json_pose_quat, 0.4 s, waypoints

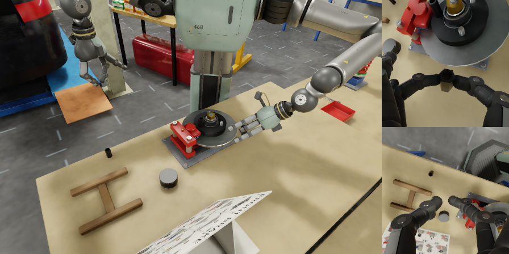R 413 -358 313, 0 0 -100, -91 41 0, 8, tips 0 -14 145, 23 102 129, 0 12 147, -23 102 130. L 391 153 140, -11 -68 -72, -80 49 -34, 15, tips 0 19 128, 23 -78 145, 0 -14 131, -23 -82 144. Base. Camera 1030 42 707, -74 -10 -67, -14 99 1
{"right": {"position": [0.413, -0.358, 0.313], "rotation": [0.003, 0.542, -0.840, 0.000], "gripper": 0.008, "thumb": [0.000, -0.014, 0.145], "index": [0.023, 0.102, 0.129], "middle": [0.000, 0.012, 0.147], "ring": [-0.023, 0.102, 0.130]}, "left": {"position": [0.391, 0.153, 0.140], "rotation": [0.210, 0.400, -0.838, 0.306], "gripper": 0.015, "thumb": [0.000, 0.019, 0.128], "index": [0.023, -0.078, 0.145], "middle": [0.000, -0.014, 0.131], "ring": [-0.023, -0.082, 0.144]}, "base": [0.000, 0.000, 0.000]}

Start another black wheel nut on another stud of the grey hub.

{"right": {"position": [0.413, -0.359, 0.313], "gripper": 0.009, "middle": [0.000, 0.013, 0.147]}, "left": {"position": [0.337, 0.087, 0.164], "rotation": [0.343, 0.487, -0.749, 0.290], "gripper": 0.001, "thumb": [0.000, 0.013, 0.126], "middle": [0.000, -0.003, 0.125]}}
